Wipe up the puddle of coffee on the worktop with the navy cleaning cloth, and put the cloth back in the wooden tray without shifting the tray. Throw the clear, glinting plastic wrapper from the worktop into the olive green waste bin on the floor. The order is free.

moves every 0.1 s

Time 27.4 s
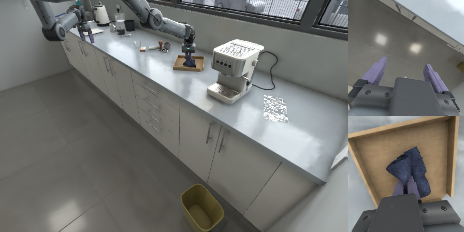C541 R524637568505599511599497483012e468548498 L322612612500600500587500451094e321569522

R493510500500499501540
R497503500500500501540
R499501499500500501540
R500501500500499500540
R501500500500499500537
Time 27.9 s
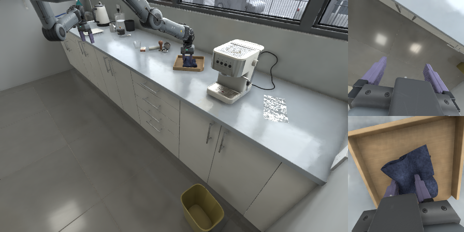C541 R523639568505599511599497484049e468547499 L322612612500600500587500451094e321569522

hold
hold
hold
hold
R500491500
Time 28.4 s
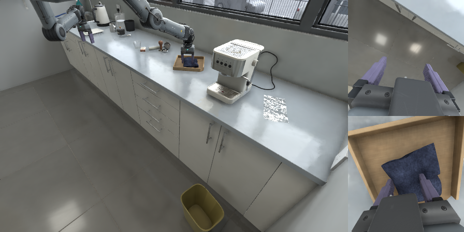C541 R523638568504599511599498484064e468547499 L322612612500600500587500451094e321569522

R500479499
R500467497
R500459493
R501463482498501498500
R501473468495501496500
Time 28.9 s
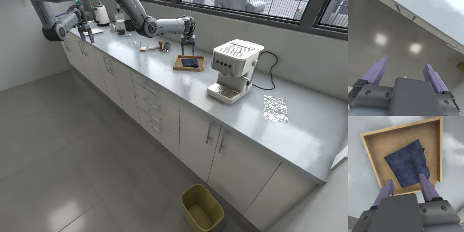C541 R523620563507599509598495483065e462554491 L322612612500600500587500451094e321569522

R500487456494501495500
R501497449493501494500
R501502445493501494500
R501503445493501495503
R501503445494501496500
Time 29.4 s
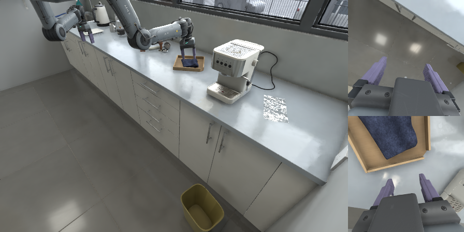C541 R523618534517598497597483483065e455563471 L322612612500600500587500451094e321569522

R502503446494501496500
R501503446495501496500
R501502446495502497500
R500502447496502498500
R500502448497501498500
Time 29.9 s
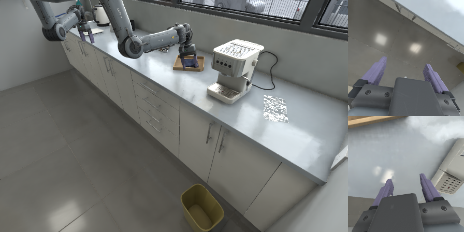C541 R523619505523597488595475482068e448566451 L322612612500600500587500451094e321569522

R500503447497501499500
R500503446497502501500
R500503447
R499503448498501502500
R499503447498501503500
